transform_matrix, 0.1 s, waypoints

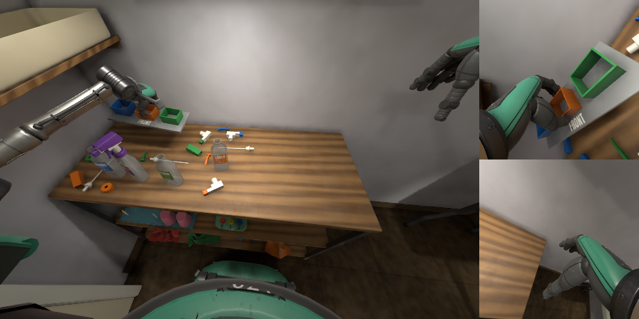R 479 -350 355, 0 0 -100, 98 -18 0, 96, tips 15 -12 123, 21 106 124, 4 106 125, -13 107 122, -28 104 102. L 629 433 175, 12 45 -89, -99 11 -8, 46, tips 17 -16 124, 24 -77 125, 7 -77 126, -10 -42 56, -22 -42 51. Base. Camera 129 10 543, 62 7 -78, 11 -99 -1
right matrix: 0.175 0.985 -0.001 0.479 0.985 -0.175 -0.005 -0.350 -0.005 0.000 -1.000 0.355; gripper: 0.096; thumb: 0.015 -0.012 0.123; index: 0.021 0.106 0.124; middle: 0.004 0.106 0.125; ring: -0.013 0.107 0.122; little: -0.028 0.104 0.102
left matrix: -0.063 -0.990 0.123 0.629 -0.887 0.112 0.447 0.433 -0.457 -0.081 -0.886 0.175; gripper: 0.046; thumb: 0.017 -0.016 0.124; index: 0.024 -0.077 0.125; middle: 0.007 -0.077 0.126; ring: -0.010 -0.042 0.056; little: -0.022 -0.042 0.051
base: 0.000 0.000 0.000

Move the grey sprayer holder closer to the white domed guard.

right matrix: 0.173 0.985 0.000 0.477 0.985 -0.173 0.000 -0.352 0.000 0.000 -1.000 0.355
left matrix: -0.024 -0.985 0.170 0.591 -0.838 0.113 0.535 0.346 -0.546 -0.130 -0.828 0.236; gripper: 0.032; thumb: 0.018 -0.055 0.111; index: 0.021 -0.056 0.120; middle: 0.006 -0.056 0.118; ring: -0.010 -0.041 0.056; little: -0.021 -0.041 0.051
